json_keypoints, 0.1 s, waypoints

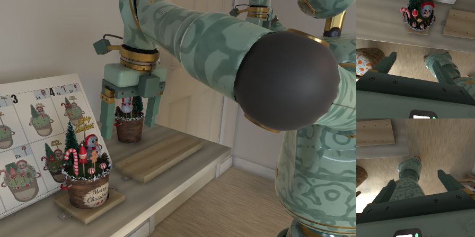R 278 -222 1172, 0 0 -100, -17 -99 0, 110. L 470 324 1082, 16 -3 -99, -43 -90 -4, 95. Camera 240 799 1289, 25 -91 -34, -96 -29 5
{"right": {"points": [278.2, -222.2, 1291.6, 289.5, -158.0, 1171.6, 267.3, -286.1, 1171.5]}, "left": {"points": [450.9, 327.8, 1200.0, 445.5, 271.5, 1079.5, 494.6, 375.7, 1083.8]}}

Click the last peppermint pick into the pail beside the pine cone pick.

{"right": {"points": [278.2, -221.7, 1291.3, 289.3, -158.0, 1171.1, 267.7, -286.2, 1171.5]}, "left": {"points": [438.5, 335.0, 1215.0, 429.4, 271.5, 1094.5, 484.9, 389.0, 1098.6]}}
